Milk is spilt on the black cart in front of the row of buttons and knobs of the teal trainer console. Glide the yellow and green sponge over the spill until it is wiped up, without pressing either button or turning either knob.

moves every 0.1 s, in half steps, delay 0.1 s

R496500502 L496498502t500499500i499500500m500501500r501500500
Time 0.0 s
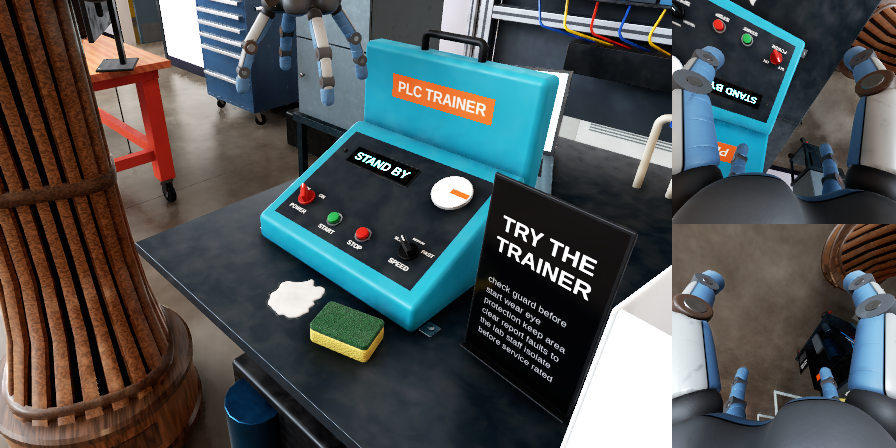C532 R280558367500600500593500537196t500390679i609500679m500609679r391500679e356494437 L486559471500600500407500463195t500610679i610500679m500390679r390500679e479507574

L497500495500502500500t500494500i494500500m500506500r506500500
L500504484500504500500t500488500i488500500m500512500r512500500
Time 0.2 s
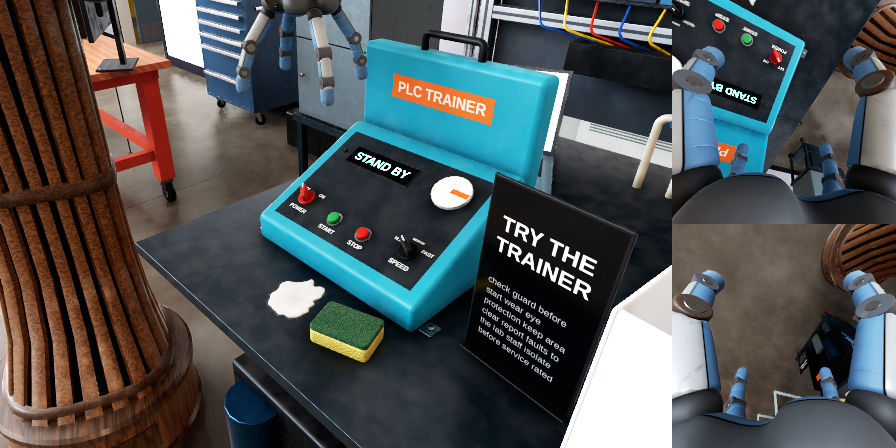C532 R280558367500600500593500537196t500390679i609500679m500609679r391500679e356494437 L486560471500600500407500463195t500608679i608500679m500392679r392500679e480507573

L504512461500508500500t500489500i488500500m500511500r512500500
L508520439499514498500t500491500i489500500m500511500r511500500
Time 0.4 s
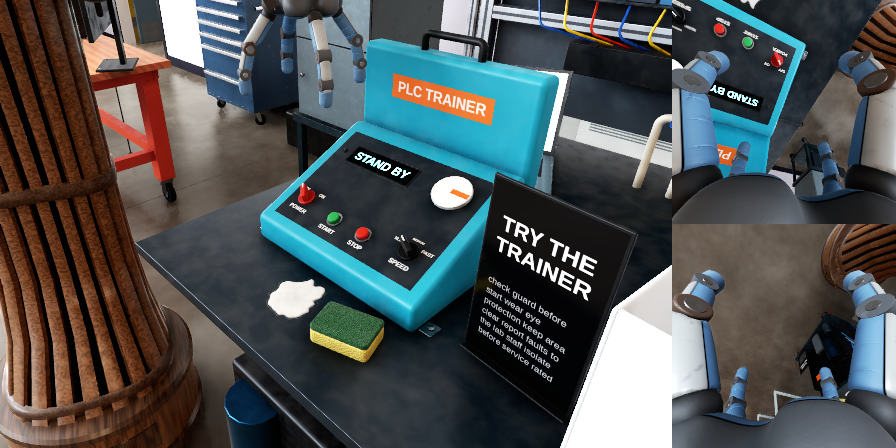C532 R280558367500600500593500537196t500390679i609500679m500609679r391500679e356494437 L487561467499600500406499466178t500599679i599500679m500401679r401500679e481508569

L508526423499518498500t500494500i489500500m500511500r511500500e521516422
L509532413500522500500t500495500i489500500m500511500r511500500e520514412
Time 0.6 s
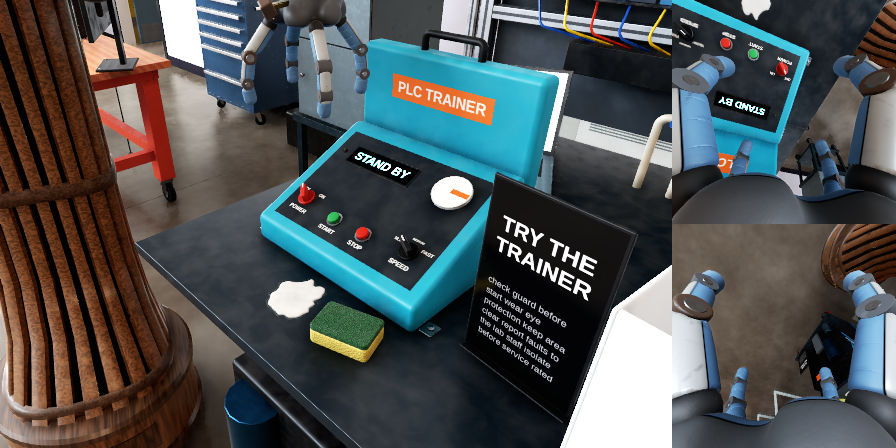C532 R280558367500600500593500537196t500390679i609500679m500609679r391500679e356494437 L488563461500600500404500470171t500596679i595500679m500405679r405500679e482509566

L512534409500522500500t500495500i489500500m500511500r511500500e517518406
L512536409499522498500t500493500i489500500m500511500r511500500e513520406
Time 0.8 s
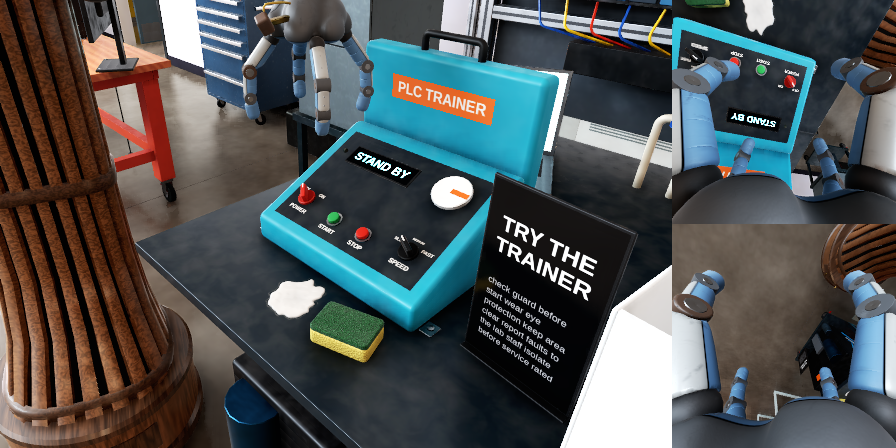C532 R280558367500600500593500537196t500390679i609500679m500609679r391500679e356494437 L489567451499600501402499479160t500592679i588500679m500412679r412500679e484510556

L510536410498522496500t500492500i489500500m500511500r511500500e508524411
L511536412498522496500t500491500i489500500m500511500r511500500e504522411
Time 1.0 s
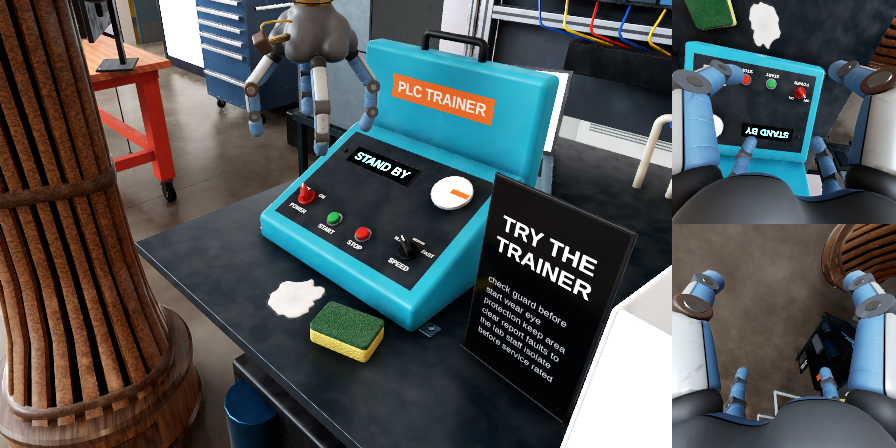C532 R280558367500600500593500537196t500390679i609500679m500609679r391500679e356495437 L491571441499600501401499487150t500588679i581500679m500419679r419500679e486512546

R496498502 L511538412497522499500t500491500i488500500m500511500r511500500e500522409
L513540411497522499500t500491500i488500500m500512500r512500500e496522409
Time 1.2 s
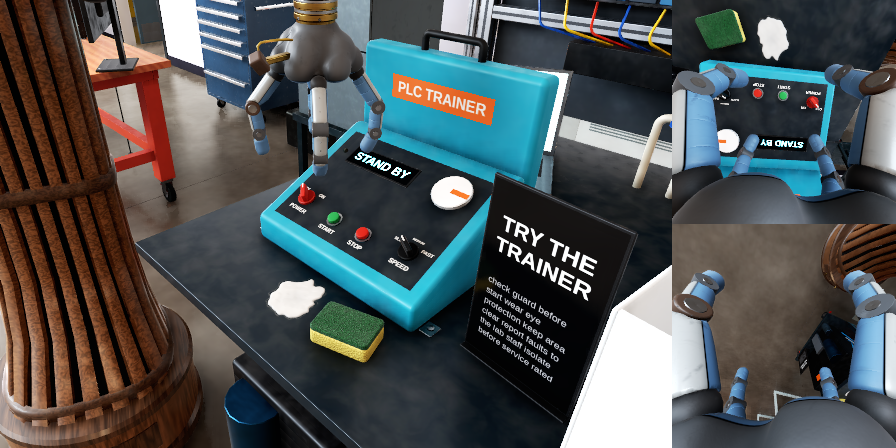C532 R280558367500600500593500537196t500390679i609500679m500609679r391500679e356494437 L493576431499600501400499495138t500583679i575500679m500425679r425500679e486514537

L511540412498522496500t500491500i489500500m500511500r511500500
L511544412498522496500t500491500i495500500m500505500r505500500
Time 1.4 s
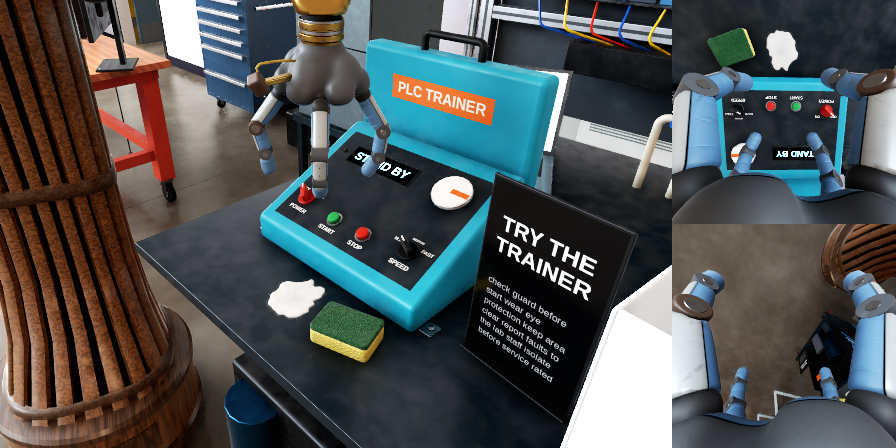C532 R280558367500600500593500537196t500390679i609500679m500609679r391500679e356495437 L495582419499600501400499505122t500576679i566500679m500434679r434500679e485518522

L512544414497522499500t500491500i496500500m500504500r504500500
L511548416497522499500t500494500i499500500m500501500r501500500e480524409
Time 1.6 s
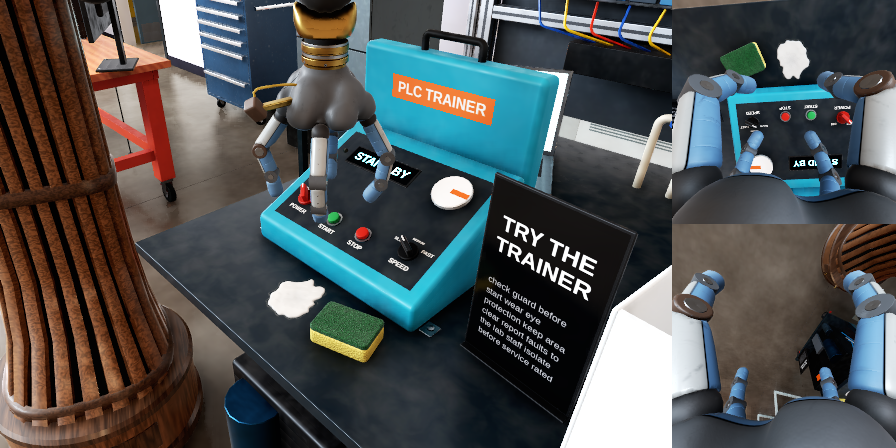C532 R280558367500600500593500537196t500390679i609500679m500609679r391500679e356495437 L496585411499600501401499512116t500571679i564500679m500435679r436500679e485519517

L511550421498522496500t500498499i493500499m500507499r507500499
L510552426498522496500t500498500i499500500m500501500r501500500
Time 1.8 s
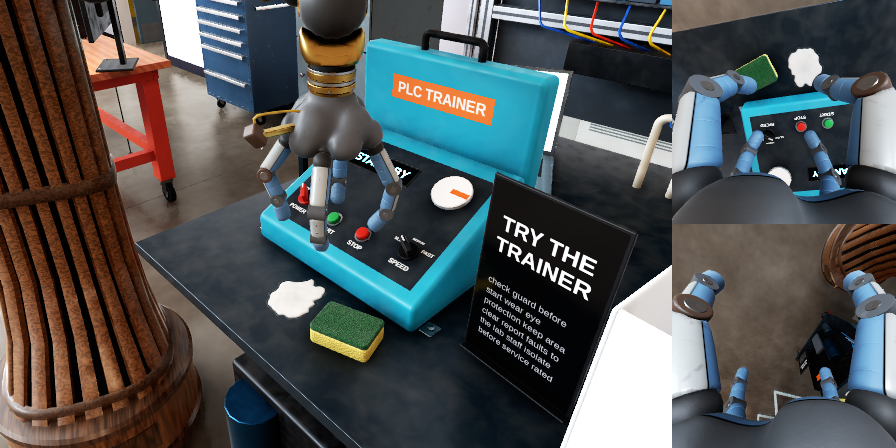C532 R280558367500600500593500537196t500390679i609500679m500609679r391500679e356494437 L498591402499600501402499520111t500567679i563500679m500436679r437500679e482522508

L506552435498520496500i499500500m500501500r501500500
L506548449498516496500t500494499i496500499m500504499r504500499
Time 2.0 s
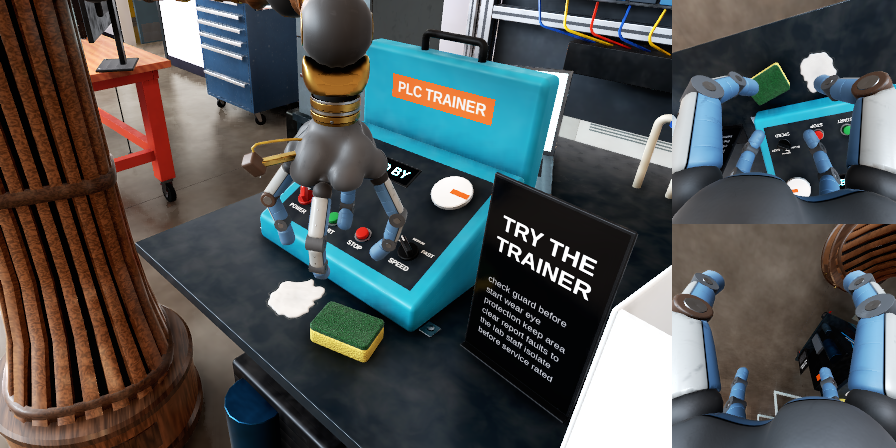C532 R280558367500600500593500537196t500390679i609500679m500609679r391500679e356494437 L499597394499600501404499528108t500567679i560500679m500439679r439500679e480525499

L505542463497512499500t500498500i502500500m500499500r499500500
L503534476497510499500t500497500i502500500r498500500
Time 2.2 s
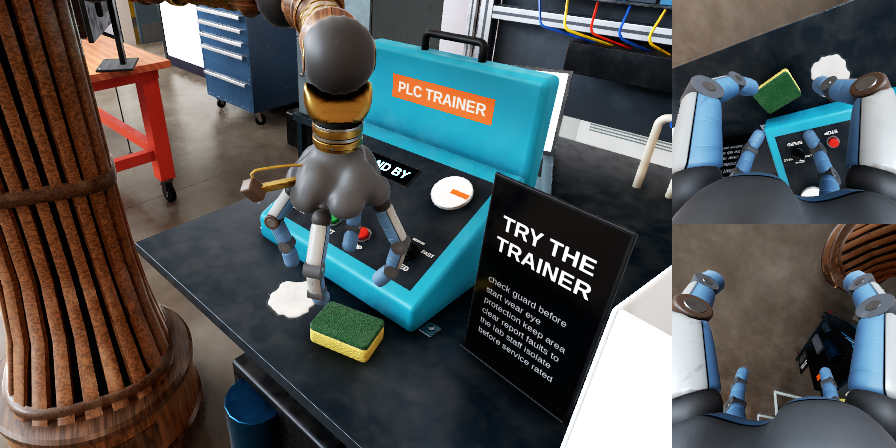C532 R280558367500600500593500537196t500390679i609500679m500609679r391500679e356494437 L500603389500600501406499533104t500564678i559500678m500440678r441500678e477528492

L499526485499508498500
L498516492
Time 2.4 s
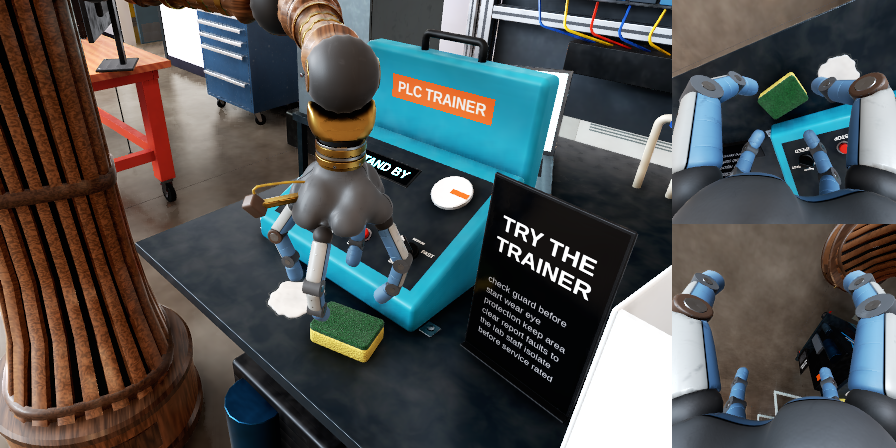C532 R280558367500600500593500537196t500390679i609500679m500609679r391500679e356494437 L500607386499600501407499537105t500563679i562500679m500438679r438500679e474531487

L498506496499502498500
L498500501e494498489
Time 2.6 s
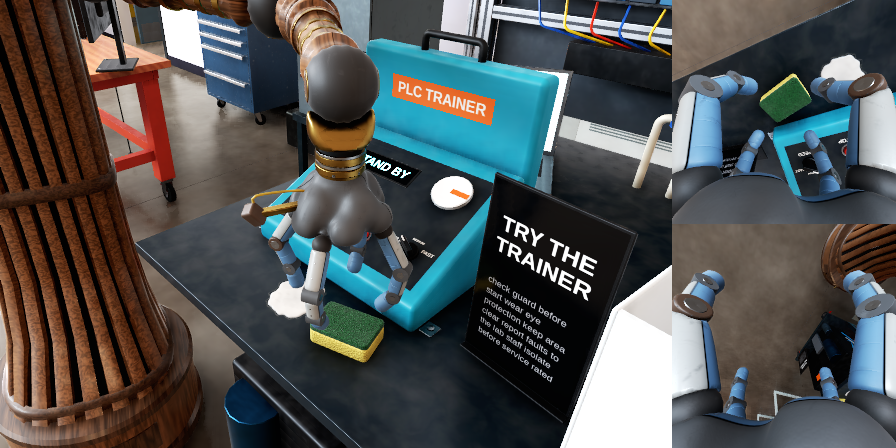C532 R280558367500600500593500537196t500390679i609500679m500609679r391500679e356494437 L500608385500600501407499538104t500562679i562500679m500438679r438500679e474532487

hold
hold
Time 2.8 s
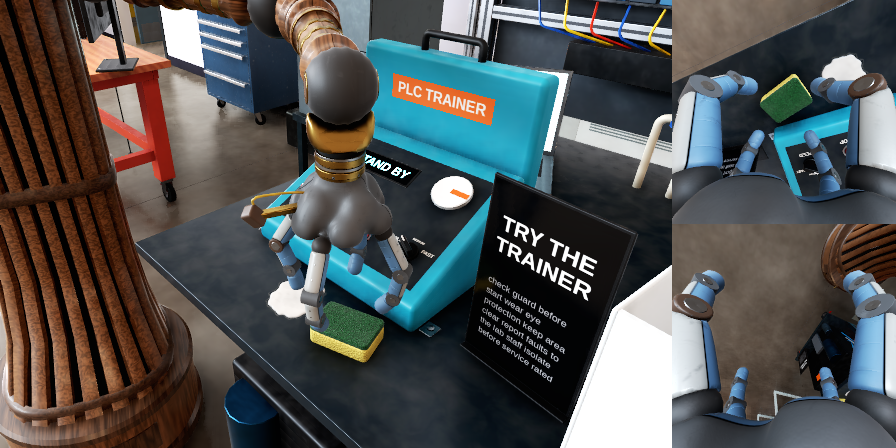C532 R280558367500600500593500537196t500390679i609500679m500609679r391500679e356494437 L500608385500600500408500538104t500562679i562500679m500438679r438500679e474531486

hold
hold
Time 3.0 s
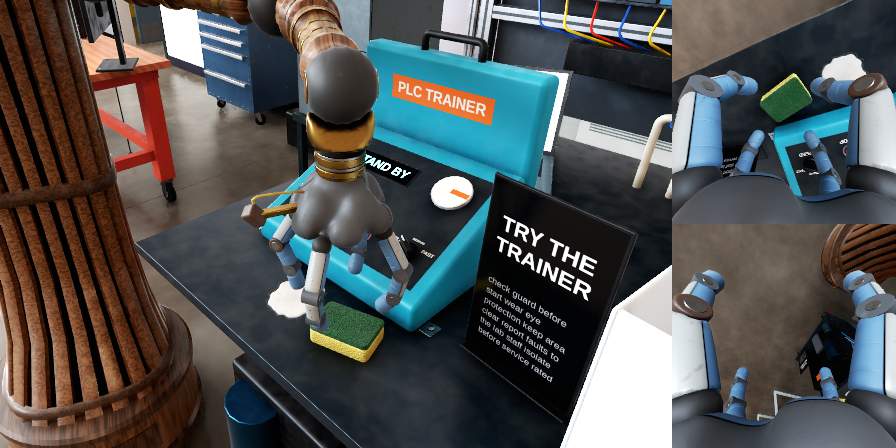C532 R280558367500600500593500537196t500390679i609500679m500609679r391500679e356494437 L500608385500600500408500538104t500562679i562500679m500438679r438500679e474531487

L496496502
L495494503
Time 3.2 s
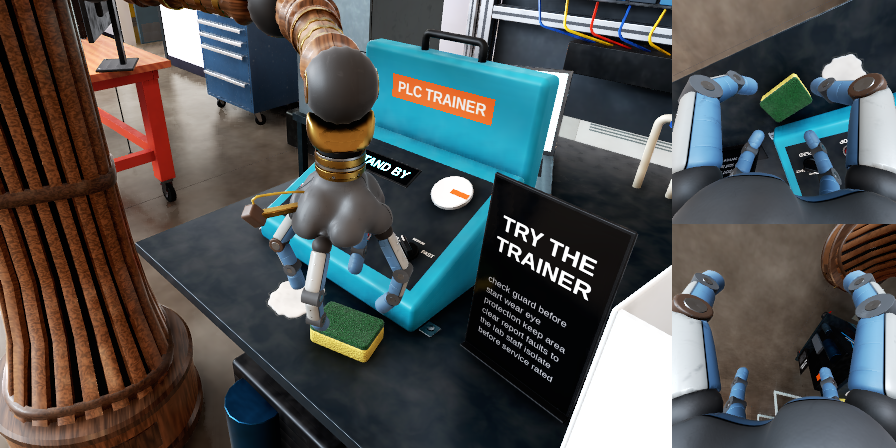C532 R280558367500600500593500537196t500390679i609500679m500609679r391500679e356494437 L500608385500600500408500538104t500562679i562500679m500438679r438500679e474531487

hold
hold
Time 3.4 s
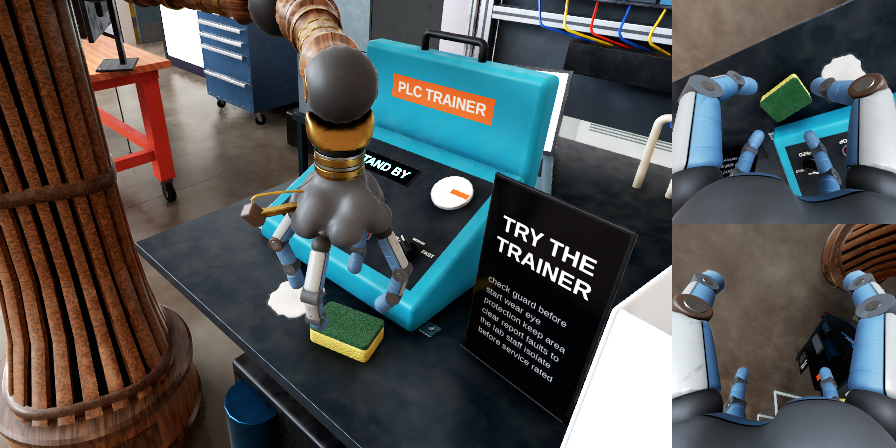C532 R280558367500600500593500537196t500390679i609500679m500609679r391500679e356494437 L500608385500600500408500538104t500562679i562500679m500438679r438500679e474531487

hold
L499510498497502499500
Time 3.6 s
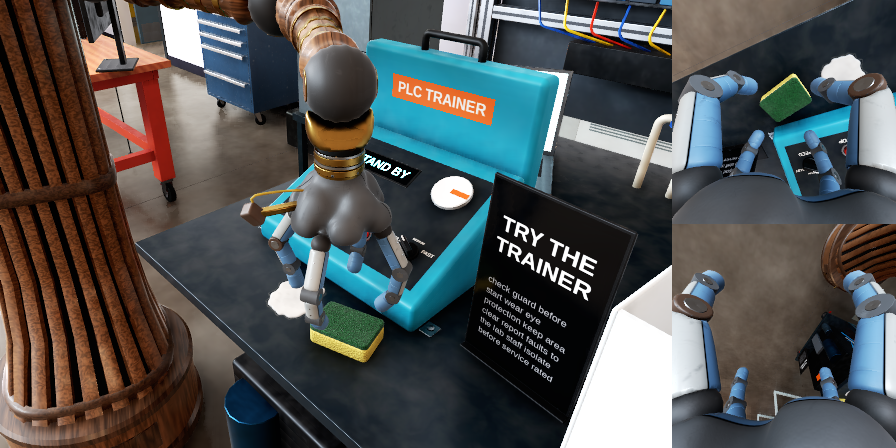C532 R280558367500600500593500537196t500390679i609500679m500609679r391500679e356494437 L500608385500600500408500538104t500562679i562500679m500438679r438500679e474531487

L502526495
L503544496500502500500
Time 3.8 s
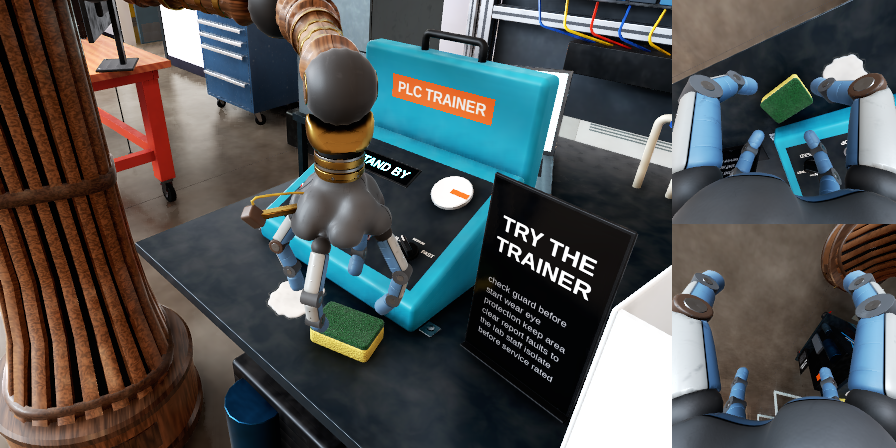C532 R280558367500600500593500537196t500390679i609500679m500609679r391500679e356494437 L500610385500600499408500539104t500562679i562500679m500438679r438500679e474531487

L501558497500504500500
L499560498
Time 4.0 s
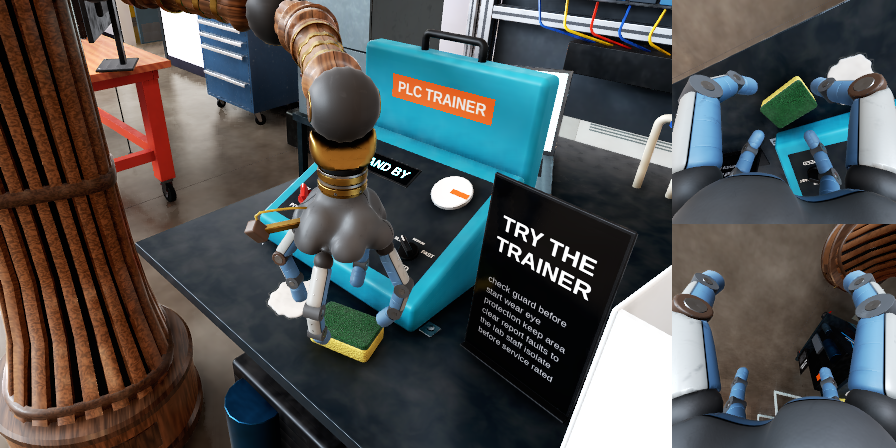C532 R280558367500600500593500537196t500390679i609500679m500609679r391500679e356494437 L501615384500600500408500540104t500562679i562500679m500438679r438500679e473534486

L496552500e486526483
L496534502
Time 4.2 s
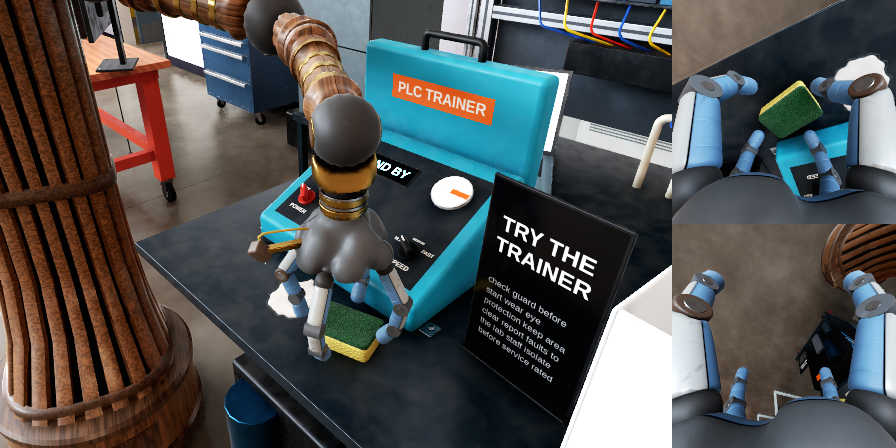C532 R280558367500600500593500537196t500390679i609500679m500609679r391500679e356494437 L501622384499600500409500541104t500562679i562500679m500438679r438500679e472538485

L497520504
hold
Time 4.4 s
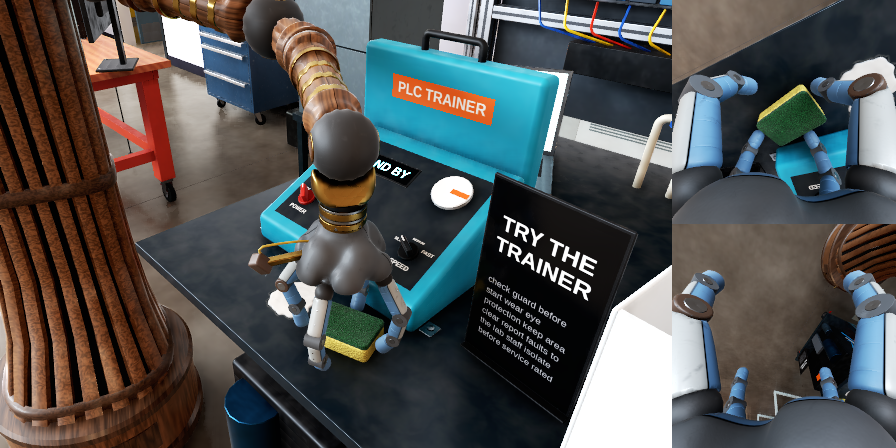C532 R280558367500600500593500537196t500390679i609500679m500609679r391500679e356494437 L501626384500600500409500541104t500562679i562500679m500438679r438500679e471540484

L496500502
hold
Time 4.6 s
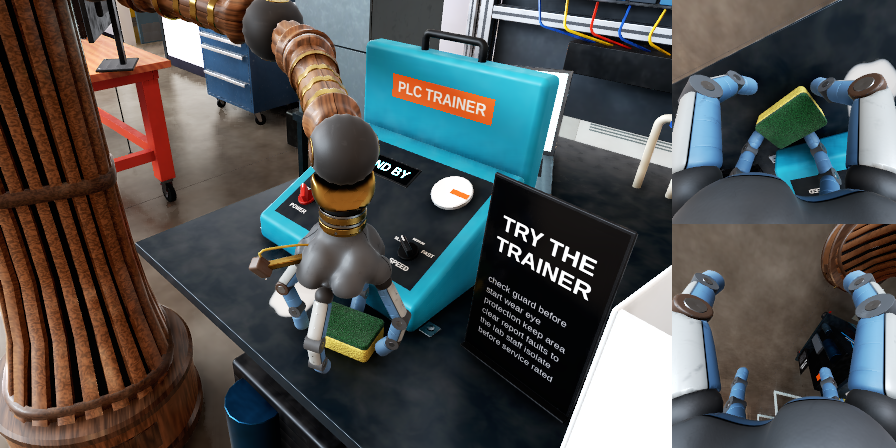C532 R280558367500600500593500537196t500390679i609500679m500609679r391500679e356494437 L501627384500600499409500541104t500562679i562500679m500438679r438500679e471541484

hold
Lt500494500i495500500m500506500r505500500
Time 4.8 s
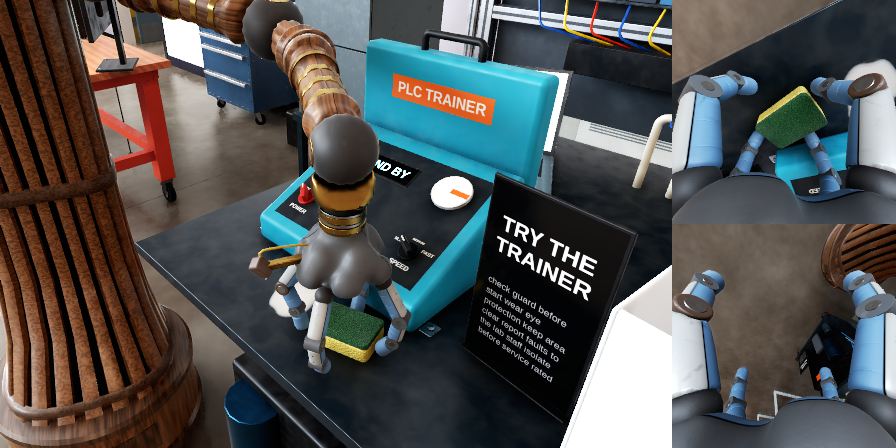C532 R280558367500600500593500537196t500390679i609500679m500609679r391500679e356494437 L501627384500600499409500541104t500562679i562500679m500438679r438500679e471541484

Lt500489500i489500500m500511500r511500500
Lt500488500i488500500m500512500r512500500
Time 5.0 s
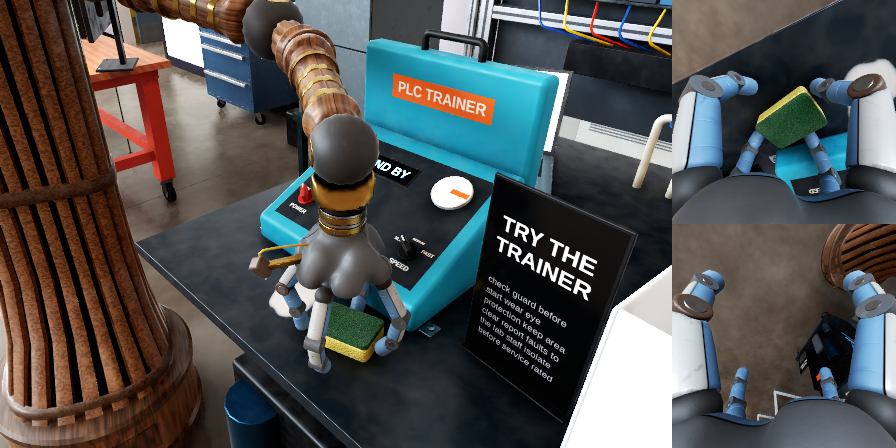C532 R280558367500600500593500537196t500390679i609500679m500609679r391500679e356494437 L501627384500600499409500541099t500559679i560500679m500440679r440500679e471541484

Lt500488500i488500500m500512500r512500500
Lt500488500i488500500m500513500r512500500
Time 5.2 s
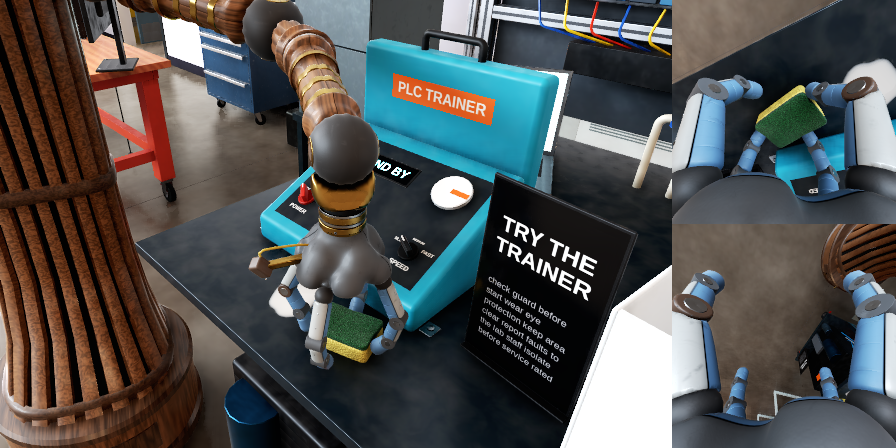C532 R280558367500600500593500537196t500390679i609500679m500609679r391500679e356494437 L501627384500600499409500541086t500552679i552500679m500446679r446500679e471541484

Lt500488499i489500500m500513499r513500499
Lt500496498i497500499m499506498r505500498
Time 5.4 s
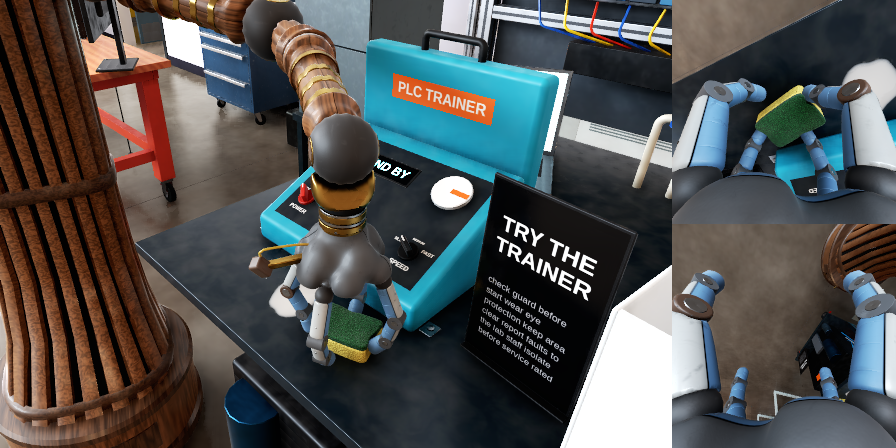C532 R280558367500600500593500537196t500390679i609500679m500609679r391500679e356494437 L501627384500600499409500541077t500547680i546500679m501450680r451500680e471541484

Lt500492498i493500498m499512497r511500497
Lt500489496i489500496m499516494r515500495
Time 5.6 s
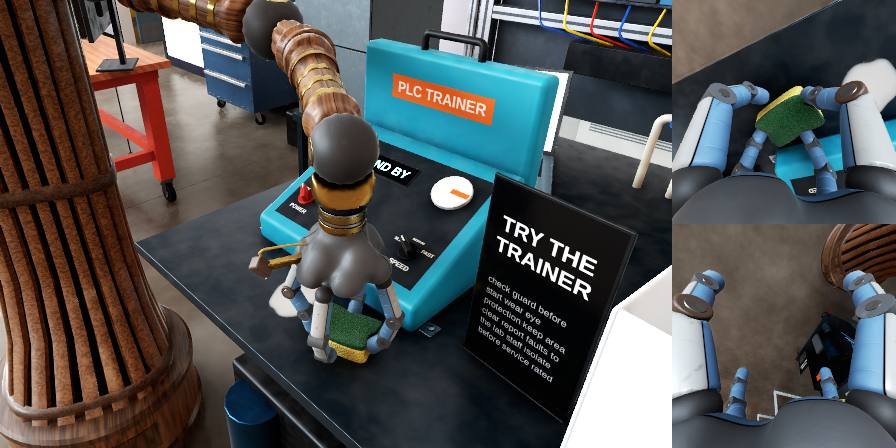C532 R280558367500600500593500537196t500390679i609500679m500609679r391500679e356494437 L501627384500600499409500541074t500546679i542500678m501452680r453500679e471541484

hold
hold
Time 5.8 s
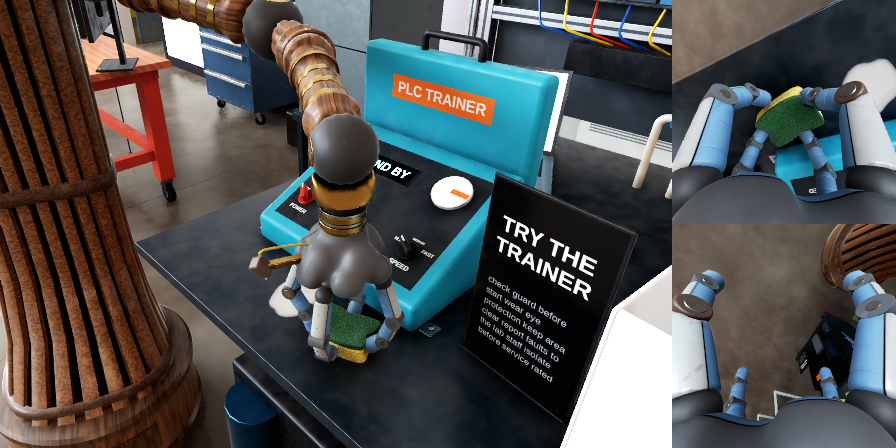C532 R280558367500600500593500537196t500390679i609500679m500609679r391500679e356494437 L501627384500600499409500541066t500542678i536500676m502457678r458500678e471541484

Lm498511497
Lt500493498
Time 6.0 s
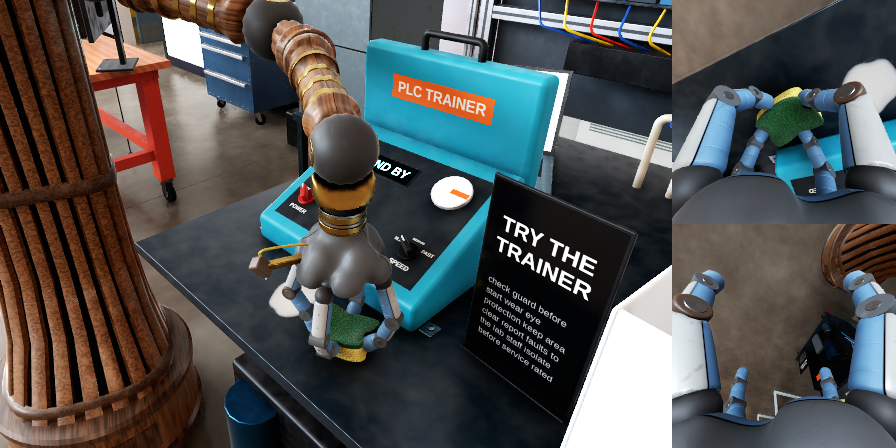C532 R280558367500600500593500537196t500390679i609500679m500609679r391500679e356494437 L501627384500600499409500541062t500540678i532500675m502459677r460500677e471541484

hold
Lt500493498m498510497
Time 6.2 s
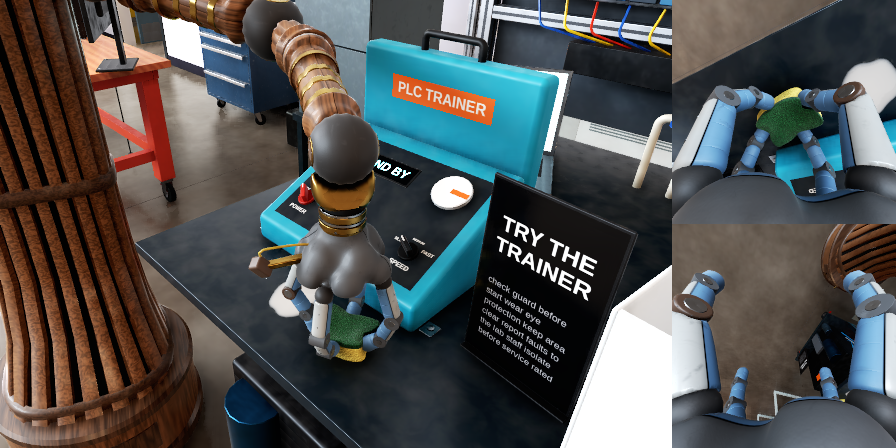C532 R280558367500600500593500537196t500390679i609500679m500609679r391500679e356494437 L501627384500600499409500541061t500540678i532500675m502460677r460500677e471541484

L491502505500498500500i498500499r509500497
L480508513502496499500t500493498
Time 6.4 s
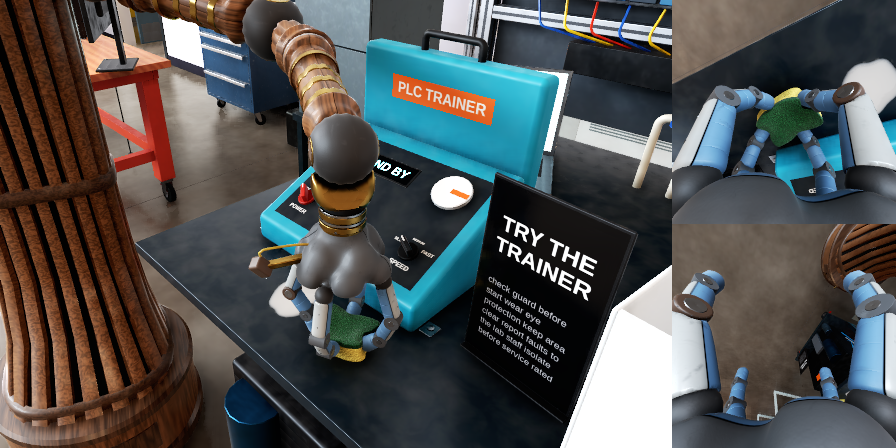C532 R280558367500600500593500537196t500390679i609500679m500609679r391500679e356494437 L501627384500600499409500540060t500539678i532500675m502460677r460500677e471541484

L466508525502494499500
L450504538500492500500i498500500m498510497
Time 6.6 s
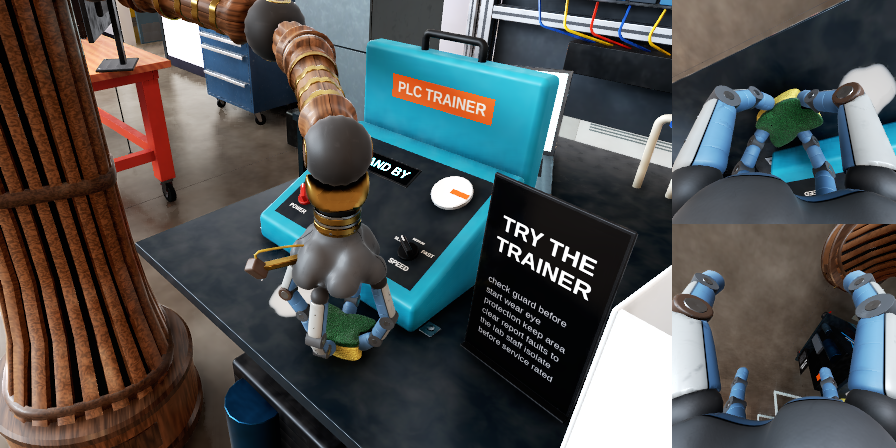C532 R280558367500600500593500537196t500390679i609500679m500609679r391500679e356494437 L499628386500600500408500539059t500538678i532500675m502460677r461500677e472541486

L441502550500490500500e523506556
L437502560501490502500t500494498e523502556
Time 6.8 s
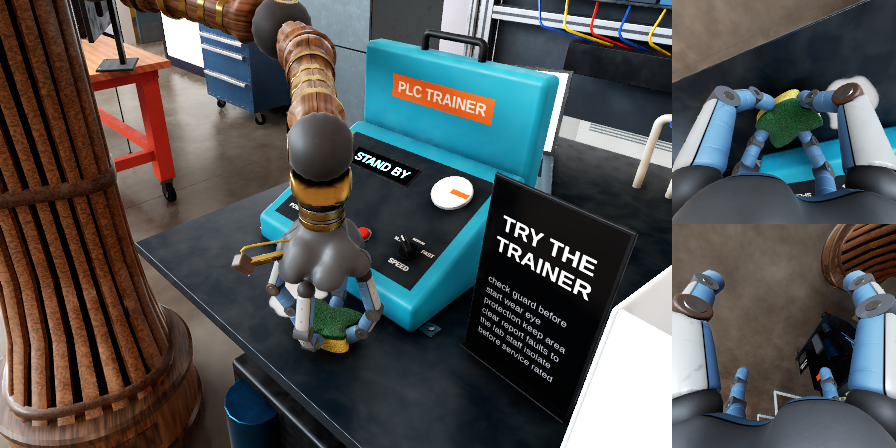C532 R280558367500600500593500537196t500390679i609500679m500609679r391500679e356494437 L493628390501600500407501535058t500538678i532500675m502460677r461499677e474542491

L436502562501490502500i498500500r509501498
L437502564501488502500
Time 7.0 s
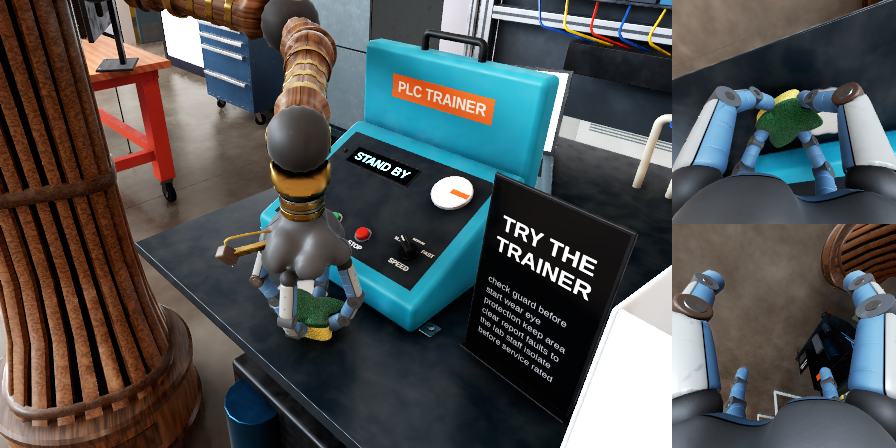C532 R280558367500600500593500537196t500390679i609500679m500609679r391500679e356494437 L487628396501600500405501532058t500538678i531500675m502460677r461500677e478542498

L439502563501488502500m498511497
L439502563502488504500t500494498e511510549
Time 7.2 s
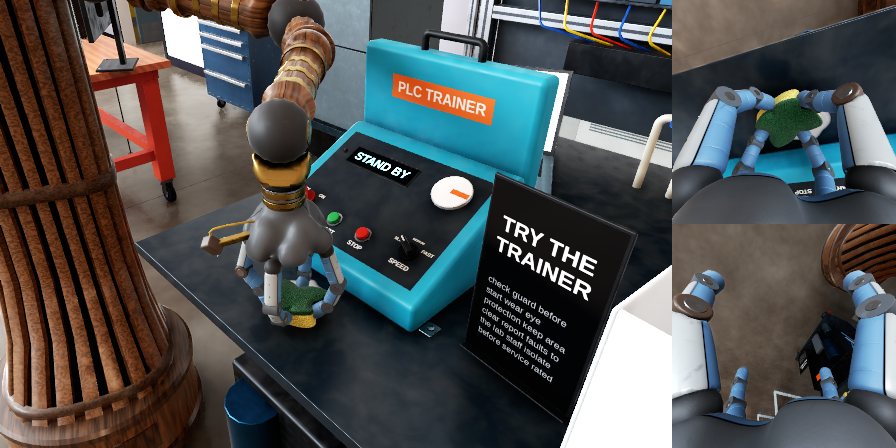C532 R280558367500600500593500537196t500390679i609500679m500609679r391500679e356494437 L479628404501600499404502526058t500538678i531500675m502460677r462500677e481543509

L440502562502488504500i497500499e510506547
L444502560501490502500e508508544
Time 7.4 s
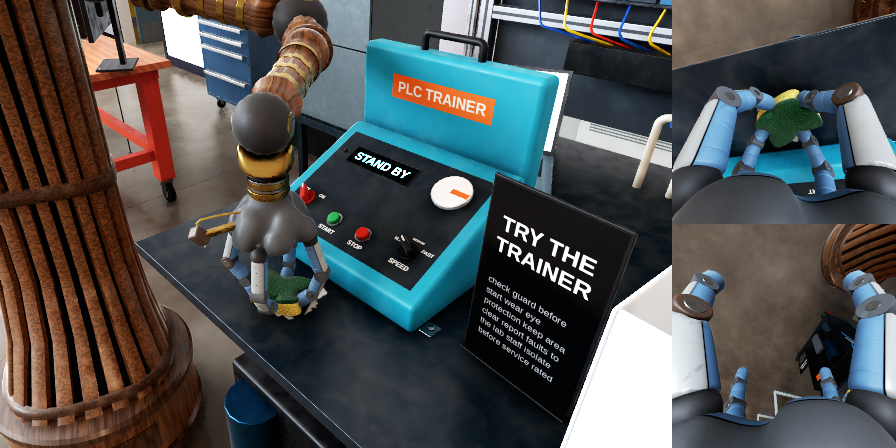C532 R280558367500600500593500537196t500390679i609500679m500609679r391500679e356494437 L473628411501600499402501522057t500538678i531500675m502460678r462500677e482543515

L455502554501490502500
L470502549504492503500
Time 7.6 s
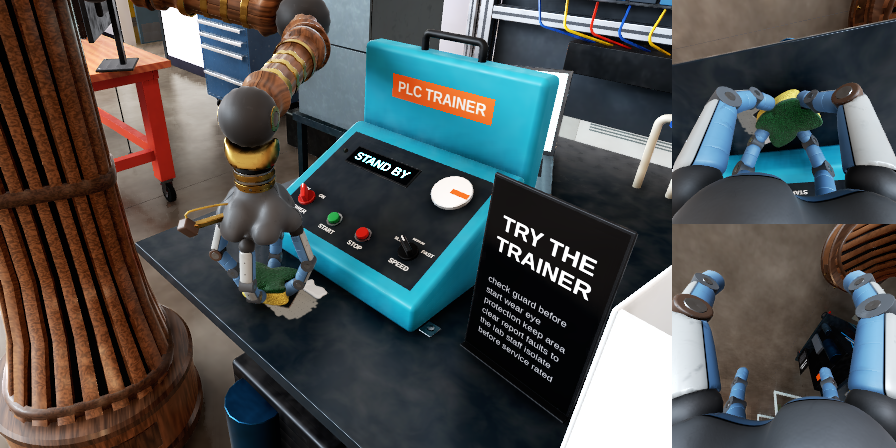C532 R280558367500600500593500537196t500390679i609500679m500609679r391500679e356494437 L469628415501600499402501519057t500538678i531500675m502461678r462500677e483544518

L490502540504494503500t500493498r508500497
L510502531501496502500
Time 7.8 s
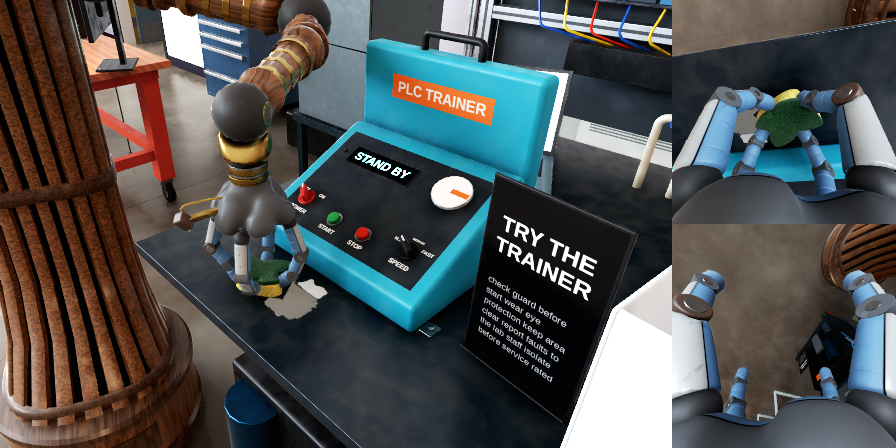C532 R280558367500600500593500537196t500390679i609500679m500609679r391500679e356494437 L467628421501600500401501516057t500538678i531500675m503461678r463500677e483545523

L526502518
L532502501
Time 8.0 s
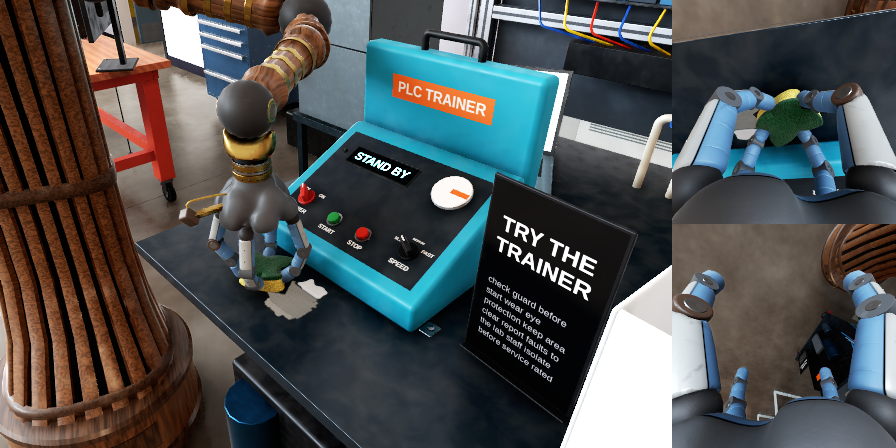C532 R280558367500600500593500537196t500390679i609500679m500609679r391500679e356494437 L469628422500600499401500515057t500538678i531500675m503461678r463500677e484545525

L539502479t500494498i498500500r507500498e498494471
L545502457i499500500m497508498e495494453
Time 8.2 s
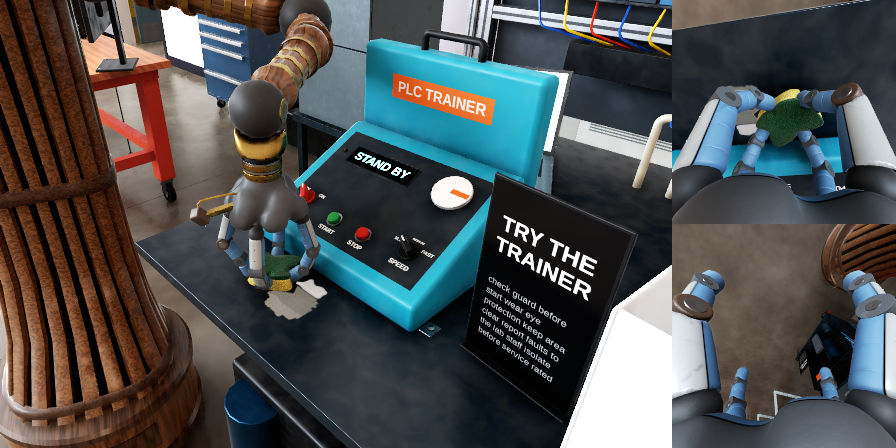C532 R280558367500600500593500537196t500390679i609500679m500609679r391500679e356494437 L473628422500600500401500515056t500538678i530500675m503462677r463500677e484545526

L552502444t500495498i500500501r506500498e492494443
L553502439t500495499i501500501m498506499r505500499
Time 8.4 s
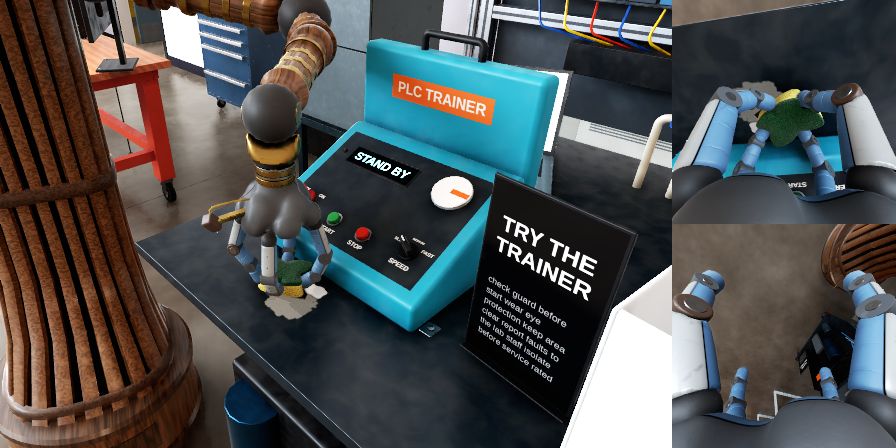C532 R280558367500600500593500537196t500390679i609500679m500609679r391500679e356494437 L480628415499600500401499515057t500538678i530500675m502461678r462500678e483543519

L555500438499502498500t500496499i502500501
L555500438499508498500m498506499r505499499
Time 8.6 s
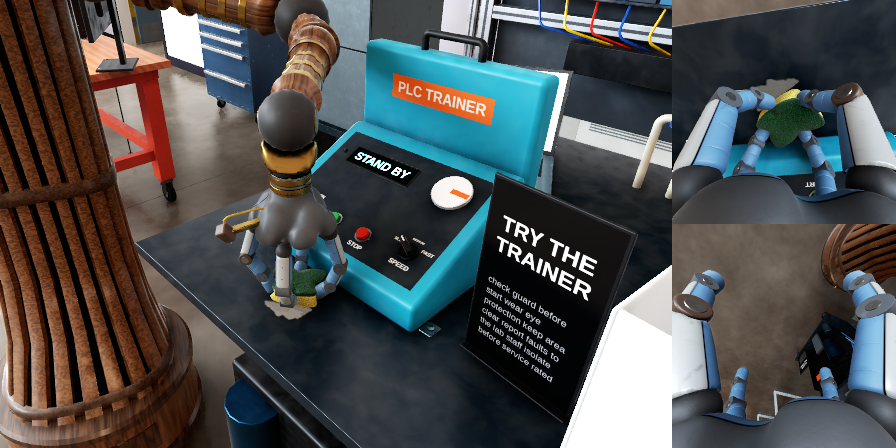C532 R280558367500600500593500537196t500390679i609500679m500609679r391500679e356494437 L484628410499600501401499516058t500539679i531500676m502461678r461501678e482543515

L551502436499516498500i502500501m498505499r504499499e478498421
L544502430498522496500t500496499i503500501m498504499r503499499e473494417
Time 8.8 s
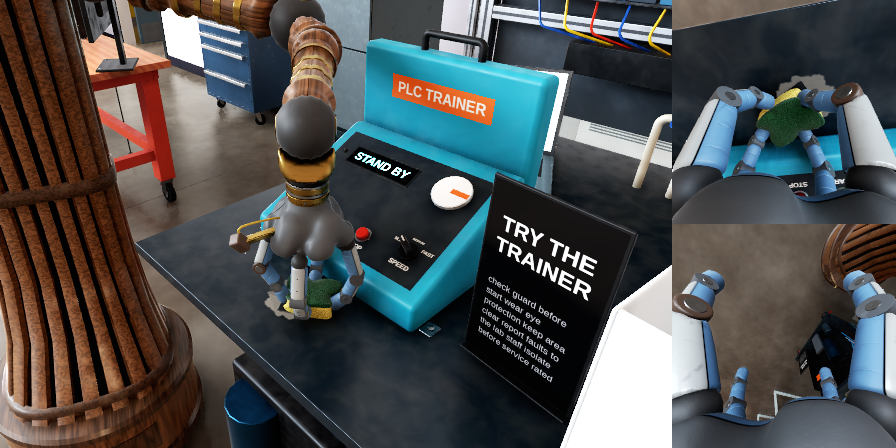C532 R280558367500600500593500537196t500390679i609500679m500609679r391500679e356494437 L490628403499600501402499519060t500540679i532500676m502460679r460501679e481543508

L539500429498524496500i504500501m499504499e467496411
L531500428498522496500t500497499i504500501m499503499r503499499e462498409
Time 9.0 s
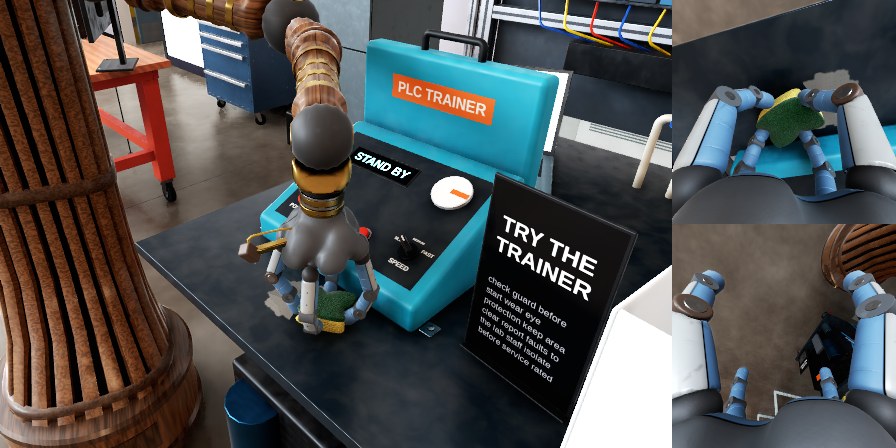C532 R280558367500600500593500537196t500390679i609500679m500609679r391500679e356494437 L495628396499600501404499528061t500540679i533500677m501459679r459500679e478542499

L523500437496518497500e463500420
L514498454496514497500i501500501
